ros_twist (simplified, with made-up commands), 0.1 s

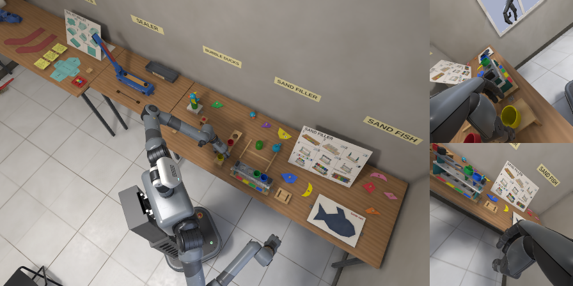R 434 -358 151, -1 0 -100, 92 39 -1, 22, tips 17 27 123, 25 66 125, 6 66 125, -13 40 67. L 425 265 118, -1 0 -100, -55 83 0, 64, tips 16 -6 123, 27 -86 124, 6 -87 124, -13 -41 66. Base. Camera 140 -463 1798, 15 44 -89, 91 -41 -5

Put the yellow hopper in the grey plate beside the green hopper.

right_twist: {linear: {x: 0.000, y: 0.000, z: 0.000}, angular: {x: 0.00, y: 0.00, z: 0.00}}
right_gripper: {position: 0.022}
right_thumb: {thumb_x: 0.000, thumb_y: 0.000, thumb_z: 0.000}
right_index: {index_x: 0.000, index_y: 0.000, index_z: 0.000}
right_middle: {middle_x: 0.000, middle_y: 0.000, middle_z: 0.000}
right_ring: {ring_x: 0.000, ring_y: 0.000, ring_z: 0.000}
left_twist: {linear: {x: -0.008, y: 0.004, z: -0.083}, angular: {x: -0.04, y: 0.01, z: 0.00}}
left_gripper: {position: 0.054}
left_thumb: {thumb_x: 0.001, thumb_y: -0.017, thumb_z: 0.001}
left_index: {index_x: -0.003, index_y: 0.030, index_z: 0.000}
left_middle: {middle_x: 0.000, middle_y: 0.023, middle_z: 0.000}
left_ring: {ring_x: 0.000, ring_y: 0.000, ring_z: 0.000}
cmd_vel: {linear: {x: 0.000, y: 0.000}, angular: {z: 0.00}}
